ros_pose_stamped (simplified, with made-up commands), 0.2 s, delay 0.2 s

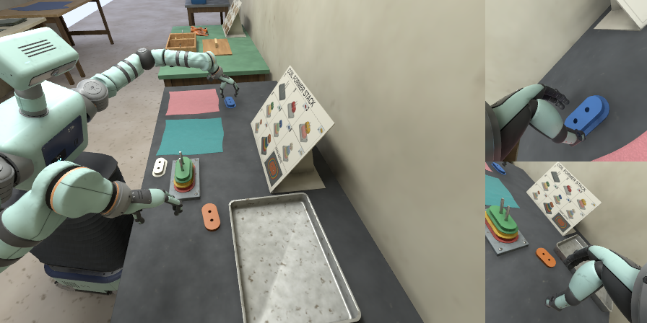R 601 -265 952, -5 12 -99, 87 49 2, 64, tips 13 1 104, 18 77 106, 3 78 105. L 637 557 841, 0 0 -100, -94 -34 0, 54, tips 13 -6 104, 18 -73 105, 3 -73 105. Base. Camera 824 -557 1403, -8 74 -67, 99 11 0
right_pose: {position: {x: 0.6005, y: -0.2645, z: 0.9520}, orientation: {x: -0.502, y: -0.862, z: -0.040, w: 0.051}}
right_gripper: {position: 0.0636}
right_thumb: {thumb_x: 0.0126, thumb_y: 0.0013, thumb_z: 0.1040}
right_index: {index_x: 0.0179, index_y: 0.0772, index_z: 0.1057}
right_middle: {middle_x: 0.0032, middle_y: 0.0778, middle_z: 0.1052}
left_pose: {position: {x: 0.6372, y: 0.5565, z: 0.8413}, orientation: {x: -0.818, y: 0.576, z: -0.001, w: 0.000}}
left_gripper: {position: 0.0540}
left_thumb: {thumb_x: 0.0126, thumb_y: -0.0063, thumb_z: 0.1044}
left_index: {index_x: 0.0177, index_y: -0.0730, index_z: 0.1055}
left_middle: {middle_x: 0.0030, middle_y: -0.0728, middle_z: 0.1053}
base: {forward: 0.0000, left: 0.0000, turn_left: 0.000}

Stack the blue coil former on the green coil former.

right_pose: {position: {x: 0.6004, y: -0.2646, z: 0.9520}, orientation: {x: -0.502, y: -0.862, z: -0.040, w: 0.051}}
right_gripper: {position: 0.0637}
right_thumb: {thumb_x: 0.0124, thumb_y: 0.0016, thumb_z: 0.1041}
right_index: {index_x: 0.0179, index_y: 0.0779, index_z: 0.1057}
right_middle: {middle_x: 0.0032, middle_y: 0.0776, middle_z: 0.1052}
left_pose: {position: {x: 0.6370, y: 0.5577, z: 0.8292}, orientation: {x: -0.818, y: 0.576, z: -0.001, w: 0.000}}
left_gripper: {position: 0.0510}
left_thumb: {thumb_x: 0.0126, thumb_y: -0.0093, thumb_z: 0.1044}
left_index: {index_x: 0.0177, index_y: -0.0710, index_z: 0.1055}
left_middle: {middle_x: 0.0030, middle_y: -0.0698, middle_z: 0.1053}
base: {forward: 0.0000, left: -0.0001, turn_left: 0.000}
